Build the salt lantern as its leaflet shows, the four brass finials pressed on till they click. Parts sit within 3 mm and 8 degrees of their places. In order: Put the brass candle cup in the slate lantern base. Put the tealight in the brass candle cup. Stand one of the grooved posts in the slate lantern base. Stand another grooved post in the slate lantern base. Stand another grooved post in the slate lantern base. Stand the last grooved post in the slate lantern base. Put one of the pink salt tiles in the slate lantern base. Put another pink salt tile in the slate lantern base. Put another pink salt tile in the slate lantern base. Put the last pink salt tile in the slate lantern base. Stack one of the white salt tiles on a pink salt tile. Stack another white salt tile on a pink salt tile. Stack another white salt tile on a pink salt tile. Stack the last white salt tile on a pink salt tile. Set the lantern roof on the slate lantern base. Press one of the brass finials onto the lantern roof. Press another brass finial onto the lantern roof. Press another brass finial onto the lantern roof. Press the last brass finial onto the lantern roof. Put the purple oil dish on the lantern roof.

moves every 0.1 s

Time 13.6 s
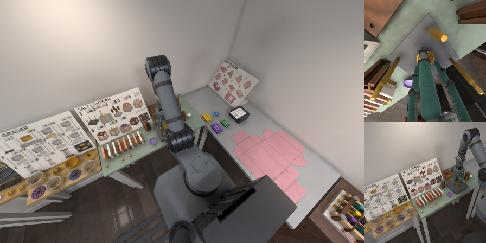C553 R467696383500600500585500552058e475567364

R501470501500502500500
R504459503500504500500
R509450506499507500500
R515446511499510500495
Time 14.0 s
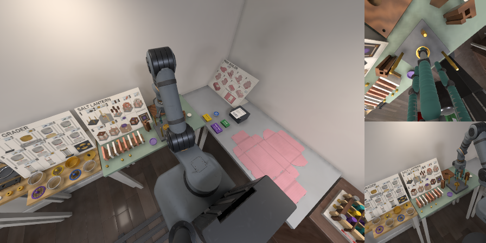C553 R469677385500600500589500546058e480556355

R521446516500512500500
R529452521500512499500
R536459526499513499500
R541470532499514500500
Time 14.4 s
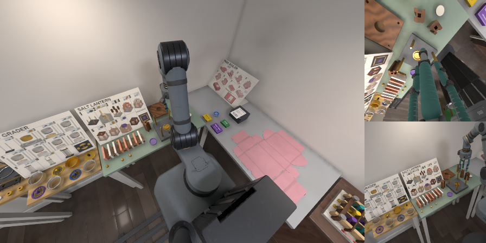C553 R481657395500600500596500529053e492548348

R546482536499515500500
R548497536500515500500
R547512535500514499500
R542526532500513499500
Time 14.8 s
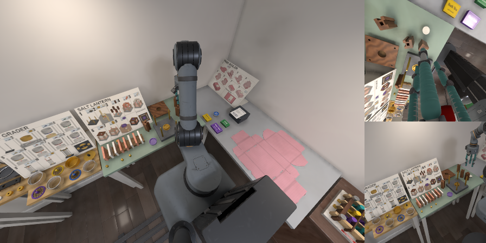C553 R500658410500600499600500508053e502552358

R536539528501513500500
R529548523501512500500
R521554516501511500500
R513554511502509500500
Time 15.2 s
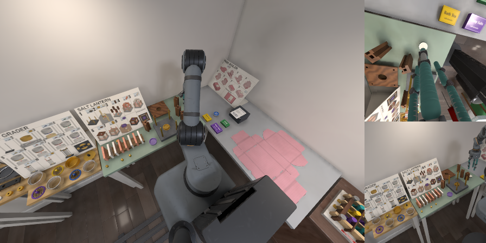C553 R511679418500600498600500491053e510565372

R506551506502507500500
R502543502
R501535501501502500500
R500525501
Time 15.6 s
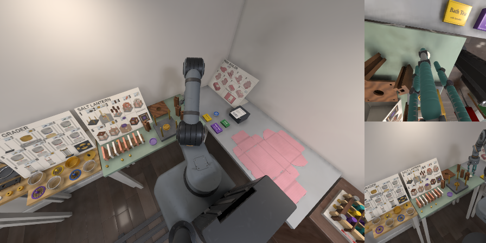C553 R513696419499600499599500485053e511576381

R499516500
R499508500
R500503500
hold
hold
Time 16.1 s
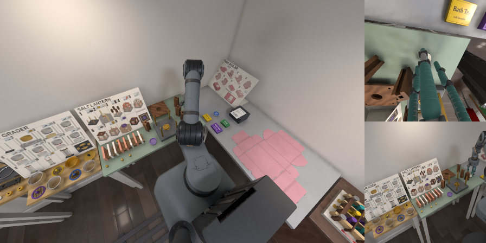C553 R512699419500600500599500486053e511579382

hold
hold
R500504499
R500508499
R500511500
